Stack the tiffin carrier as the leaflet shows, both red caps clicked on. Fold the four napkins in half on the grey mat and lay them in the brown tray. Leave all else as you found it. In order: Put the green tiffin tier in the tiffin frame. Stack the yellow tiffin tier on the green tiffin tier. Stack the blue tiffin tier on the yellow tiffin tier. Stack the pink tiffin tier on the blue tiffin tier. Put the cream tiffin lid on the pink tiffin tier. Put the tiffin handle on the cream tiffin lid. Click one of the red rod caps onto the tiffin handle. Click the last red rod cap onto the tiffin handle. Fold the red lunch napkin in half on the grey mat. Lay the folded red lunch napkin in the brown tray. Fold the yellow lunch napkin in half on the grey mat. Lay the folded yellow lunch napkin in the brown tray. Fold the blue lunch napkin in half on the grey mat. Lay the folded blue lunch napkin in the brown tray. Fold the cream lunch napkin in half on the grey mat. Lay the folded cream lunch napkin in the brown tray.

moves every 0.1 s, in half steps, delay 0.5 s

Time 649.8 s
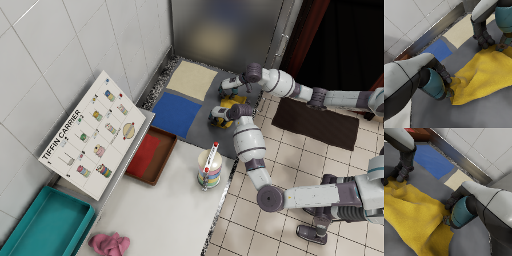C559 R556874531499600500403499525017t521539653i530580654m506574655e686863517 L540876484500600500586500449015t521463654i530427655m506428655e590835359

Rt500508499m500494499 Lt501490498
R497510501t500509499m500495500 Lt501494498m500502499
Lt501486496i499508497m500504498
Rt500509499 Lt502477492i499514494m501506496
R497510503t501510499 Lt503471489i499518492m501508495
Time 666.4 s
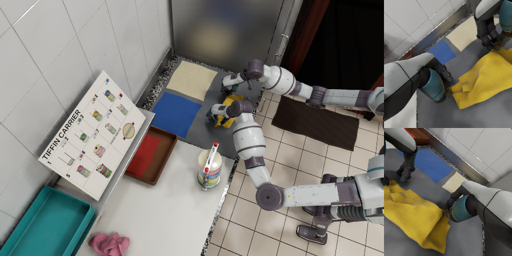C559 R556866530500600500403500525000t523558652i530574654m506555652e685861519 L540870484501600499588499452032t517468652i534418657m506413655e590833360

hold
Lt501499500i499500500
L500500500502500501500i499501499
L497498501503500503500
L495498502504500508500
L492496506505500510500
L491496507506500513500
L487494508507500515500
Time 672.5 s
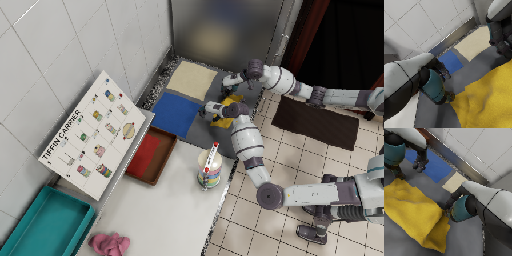C559 R556866530500600500403500525000t523558652i530574654m506555652e685861519 L527870489483598508586519453043t521474653i530410654m506410655e591835362

L517522495495500490500
L510524497496500492500
L504518499498500495500
L502508501
hold
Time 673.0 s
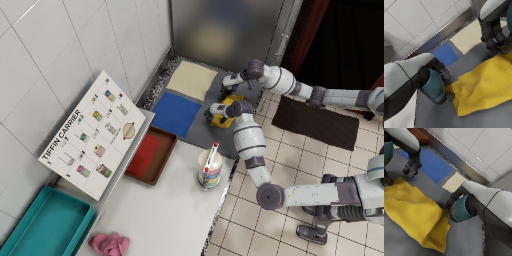C559 R556866530500600500403500525000t523558652i530574654m506555652e684861519 L537870486496600502589505455043t521474653i530410654m506410655e591835362

hold
hold
L500502500
L500506500
L500508500
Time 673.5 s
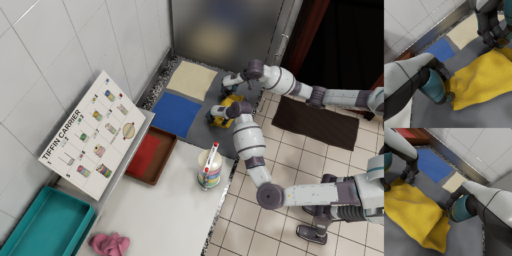C559 R556866530500600500403500525000t523558652i530574654m506555652e684861519 L539874485501600500590499456043t521474653i530410654m506410655e591836362

L500508500
L500506500
L500508500
L500508500
L500508500
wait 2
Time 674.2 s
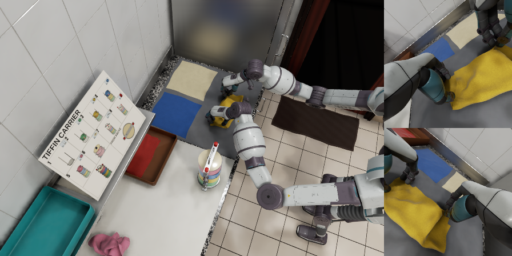C559 R556866530500600500403500525000t523558652i530574654m506555652e684861519 L539876485501600500590499456043t521474653i530410654m506410655e592837362

Lt500497500i500503500m500503500
L497508501t500493500i500506500m500507500
L495508502t500489500i500509500m500510500
L495508502t500499500i500511500m500512500
L493508502t500497499i500504500m500504500
L491508501t501487498i499504499m500502499
L493508502t502476495i499508497m500503498
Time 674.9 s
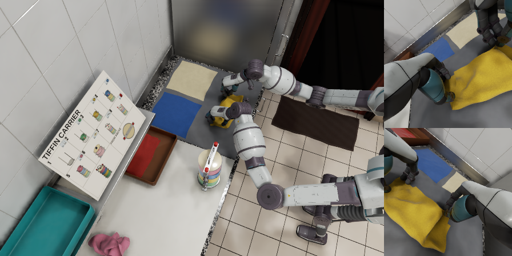C559 R557866530500600500403500525000t523558652i530574654m506555652e684861519 L539876485500600500590500456043t521474653i530411654m506410654e592837362

L493508502t503470493i499512496m500505498
L493506502t502477494m500505498
L493504502t501488496i500507498m500505499
L496504501i500506498
L494506500t501493498m500503500
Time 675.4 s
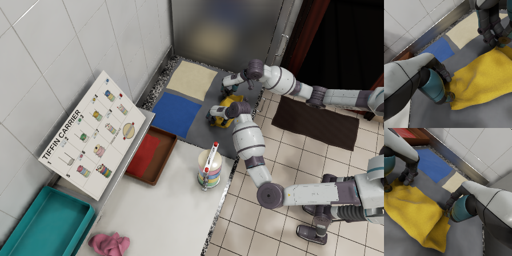C559 R557866530500600500403500525000t523558652i530574654m506555652e685861519 L538876486501600500590499456032t521474653i530422654m506421654e592836363

Lt501492498i500507498m500503500
L496508501i500508498m500503500
Lt501491498i500509498m500503500
Lt501490497m500503499
Lt500491497
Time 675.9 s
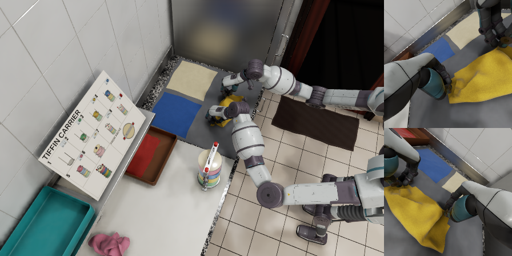C559 R556866530500600500403500525000t523558652i530574654m506555652e684861519 L537877486501600500590499456000t523449648i529430652m506427652e592836364

Lt500494498i500507498m500502500
Lt500497500i500504499m500501501
hold
L496508499t501488497i500509497m500504499
Lt501487495i500511496m500505498
Lt501486495
L499506497t501486495i499512496m501505498
hold
Lt501485494
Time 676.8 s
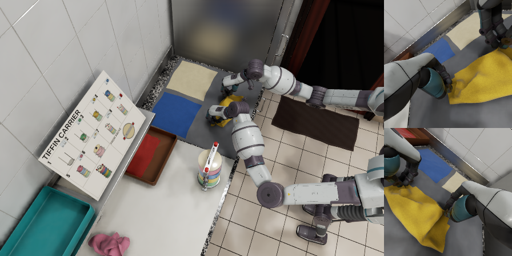C559 R557866530500600500403500525000t523558652i530574654m506555652e684861519 L537876487500600501590500456000t523449650i530432653m506431653e592836364

Li500512495m500505498
Lt501484494
hold
hold
Li499512495
hold
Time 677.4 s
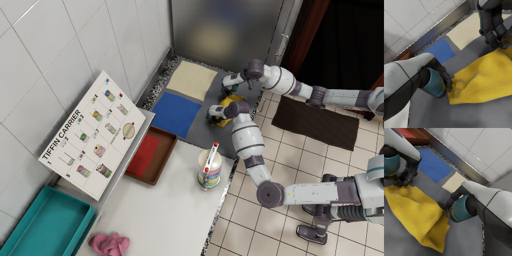C559 R557866530500600500403500525000t523558652i530574654m506555652e684861519 L537876487501600500590500456000t523449651i530433653m506432653e592836364

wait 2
L498488499
L497474497
L497462497
L499464497i500511496m500504499
L502474501
L502488501
Lt502485494m501504498
Li499512495
hold
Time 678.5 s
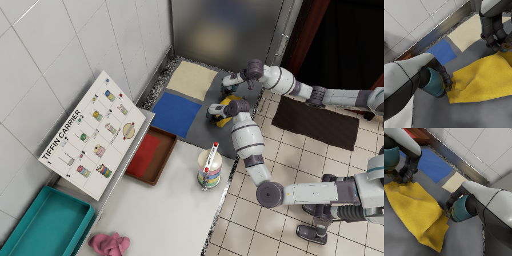C559 R556866530500600500403500525000t523558652i530574654m506555652e684861519 L536872486501600500590499456000t522446650i529435653m506434652e591835364

hold
hold
R500492500 L499494502
R500484500 L499484502500502500500
R499472502500502500500 L500472500500504500500
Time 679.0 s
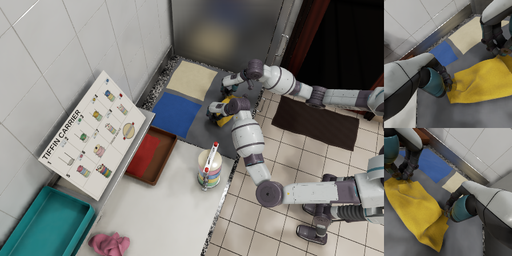C559 R556866530500600500403500525000t523558652i530574654m506555652e684861519 L536868486501600500590499456000t522447650i530435653m506435653e590834364

R499464504 L503464499500504500500
R499452504501502498500 L502456501500504500500e487476500
R499448504501502498500 L502450501500506500500
R499446504 L501446503
R499446504500502500500 L501446503500504500500
R499446504 L501446504500504500500
R497446503 L499446504500504500500
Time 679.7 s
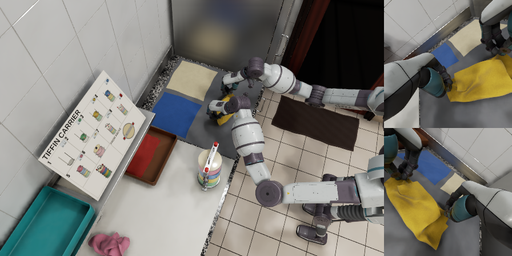C559 R556862531500600500403500526000t523558652i530574654m506555652e683860519 L536864486501600500589500454000t522447650i530435653m506435653e589832365

R495444502 L497448503498504499500
R494446504 L495448502498504499500e489468507
R494446506500498500500 L494446504e489466507
R494446506 L494446504500502500500e491468507
R494446504500498500500 L496448505500502500500
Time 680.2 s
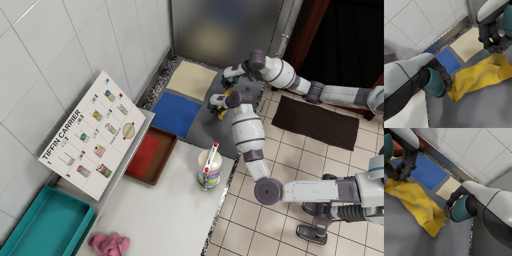C559 R556848532500600500404500527000t523558652i530574654m506555652e678854522 L537850487500600500587500450000t522447650i530435653m506435653e586825365

R496446505500498500500 L495448502500502500500
R494446504 L494448504500502500500
R494444504500498500500 L494446504500502500500
R494446504500496500500 L496446505500502500500
R496448505 L496446505
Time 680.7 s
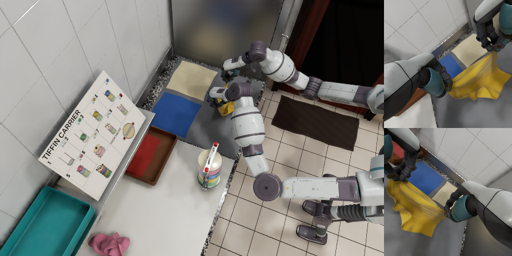C559 R555834533500600500404500526000t523558652i530574654m506555652e672846524 L535837488500600500585500448000t522447650i530435653m506435653e584818368

R496452505 L497452503500502500500
R495458502 L495458502
R495466502500498500500 L496468501500502500500e494476504
R497478501 L497480501
R499488502 L499490502
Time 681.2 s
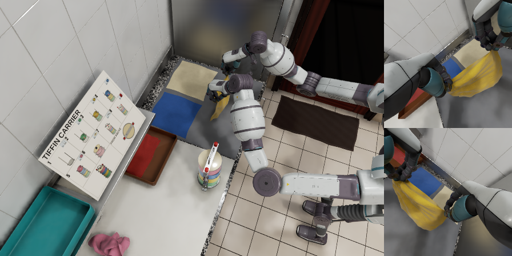C559 R553821534500600500403500524000t523558652i530574654m506555652e666838525 L534823489500600500585500447000t522447650i530435653m506435653e582811371

hold
hold
L500500500
hold
hold
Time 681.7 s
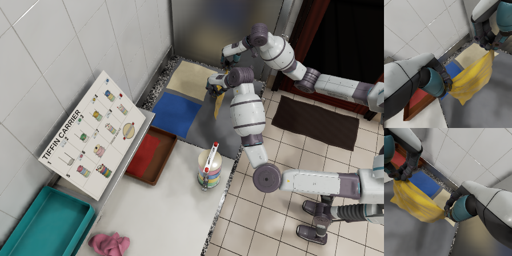C559 R552811534500600500403500523000t523558651i530574654m506555652e662832526 L533814490500600500584500445000t522447650i530435653m506435653e581805373

hold
hold
hold
hold
hold
